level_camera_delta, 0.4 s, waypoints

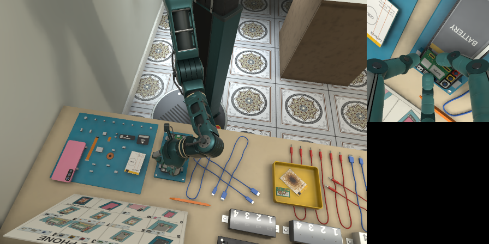R -72 810 275, -32 95 2, 94 32 -13, 28, tips 0 -22 152, 20 11 152, -19 11 152. Base. Camera 860, -1 88 48, 100 1 0

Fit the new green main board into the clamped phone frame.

R499489501500500500502t500499500i500500500m499501500 B500500500
